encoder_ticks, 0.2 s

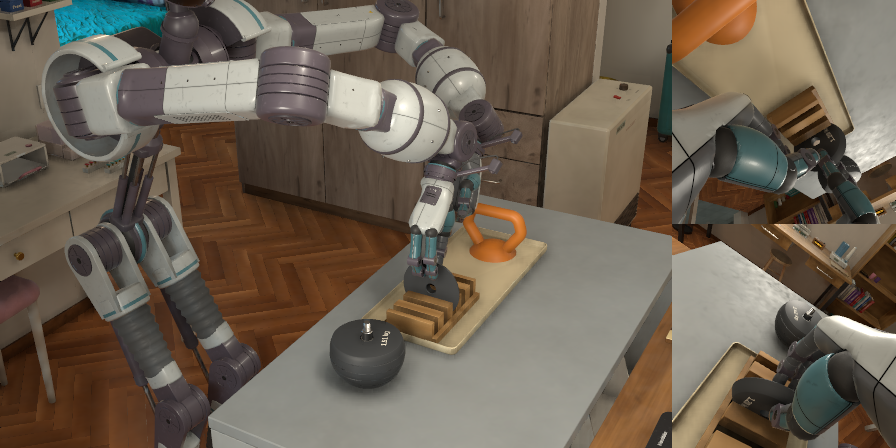R joints 127 2 -120 90 -81 97 -9, 653 66 116, 1 1 -100, 1 -100 -1, 21, tips 21 37 153, 33 79 154, 9 78 154. L joints 105 73 -100 109 136 -50 100, 608 206 168, 1 -100 0, 0 0 100, 0, tips 62 -57 146, 30 -60 150, 7 -61 148. Torso joints 480. Base. Camera 1369 -1358 1004, -49 75 -45, 84 54 -3
3490,2075,681,3077,1129,3157,1950,21,21,37,153,33,79,154,9,78,154,3238,2879,906,3293,3600,1481,3187,0,62,-57,146,30,-60,150,7,-61,148,480,0,0,2048

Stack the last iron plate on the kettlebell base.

3495,2073,678,3077,1133,3153,1949,19,21,39,153,33,79,154,9,76,154,3239,2879,907,3294,3600,1480,3188,0,65,-57,145,30,-59,149,7,-61,148,480,0,0,2048
